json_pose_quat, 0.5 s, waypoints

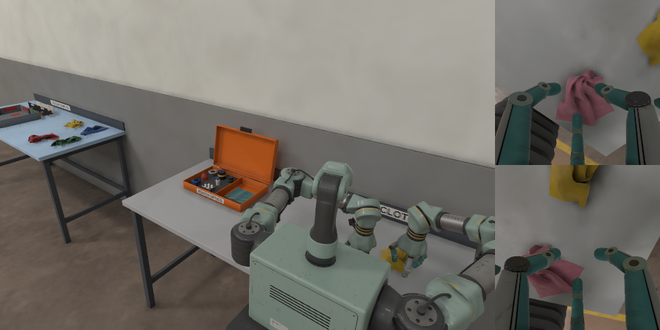R 535 -124 125, 11 6 -99, -27 -96 -9, 59, tips 0 -38 147, 33 19 146, -33 19 147. L 453 18 124, 10 2 -99, 96 -25 9, 60, tips 0 38 147, 33 -19 147, -33 -19 147. Base. Camera -547 -220 966, 72 54 -43, 60 -80 1
{"right": {"position": [0.535, -0.124, 0.125], "rotation": [0.037, -0.988, 0.139, -0.051], "gripper": 0.059, "thumb": [0.000, -0.038, 0.147], "index": [0.033, 0.019, 0.146], "middle": [-0.033, 0.019, 0.147]}, "left": {"position": [0.453, 0.018, 0.124], "rotation": [0.023, 0.790, 0.610, 0.045], "gripper": 0.060, "thumb": [0.000, 0.038, 0.147], "index": [0.033, -0.019, 0.147], "middle": [-0.033, -0.019, 0.147]}, "base": [0.000, 0.000, 0.000]}

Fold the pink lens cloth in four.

{"right": {"position": [0.479, -0.120, 0.085], "rotation": [-0.004, -0.984, -0.177, -0.014]}, "left": {"position": [0.337, -0.012, 0.085], "rotation": [-0.013, 0.703, 0.712, 0.006], "gripper": 0.059, "middle": [-0.032, -0.019, 0.147]}}
